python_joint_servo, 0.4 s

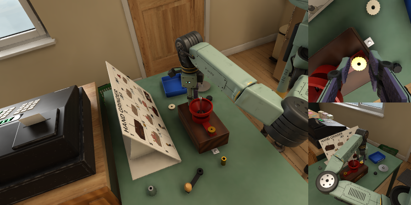R joints -28 106 70 110 68 102 -41, 593 -215 109, 0 0 -100, -72 -69 0, 34. Torso joints 556. Base. Camera 915 273 672, -23 -69 -69, -87 46 -17
arm.servo_j([-0.493, 1.850, 1.223, 1.926, 1.184, 1.781, -0.716])
arm.gripper.move(0.034)
torso.move(0.556)
base.move(0.000, 0.000, 0.000)

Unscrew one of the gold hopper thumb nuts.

arm.servo_j([-0.489, 1.838, 1.217, 1.924, 1.189, 1.792, 0.264])
